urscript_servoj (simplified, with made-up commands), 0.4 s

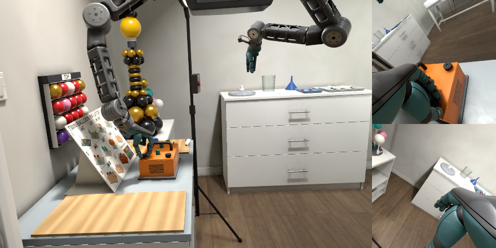R joints 5 43 -47 134 0 -83 61, 370 -139 394, 0 0 -100, 100 -1 0, 96, tips 15 -12 123, 21 106 124, 4 106 125, -13 107 122. L joints -41 57 -63 74 -129 -40 148, -116 362 106, -1 0 -100, -68 74 1, 16, tips 15 -30 124, 23 -59 125, 6 -62 125, -10 -42 56. Torso joints 646. Base. Camera -1239 100 476, 97 7 -22, 6 -100 -6
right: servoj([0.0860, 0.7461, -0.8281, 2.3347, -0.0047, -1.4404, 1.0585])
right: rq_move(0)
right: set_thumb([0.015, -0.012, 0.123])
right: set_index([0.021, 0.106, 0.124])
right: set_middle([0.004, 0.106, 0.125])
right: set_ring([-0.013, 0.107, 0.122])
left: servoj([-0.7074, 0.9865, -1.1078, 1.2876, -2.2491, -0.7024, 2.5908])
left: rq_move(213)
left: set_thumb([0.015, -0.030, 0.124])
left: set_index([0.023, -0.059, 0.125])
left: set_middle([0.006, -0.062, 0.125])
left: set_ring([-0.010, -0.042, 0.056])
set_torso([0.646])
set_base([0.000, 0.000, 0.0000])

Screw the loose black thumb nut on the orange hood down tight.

right: servoj([0.0868, 0.7448, -0.8281, 2.3338, -0.0039, -1.4403, 1.0582])
left: servoj([-0.6522, 1.0263, -1.1617, 1.3045, -2.3437, -0.6499, 2.5747])
left: rq_move(253)
left: set_thumb([0.014, -0.043, 0.120])
left: set_index([0.023, -0.054, 0.124])
left: set_middle([0.006, -0.056, 0.122])
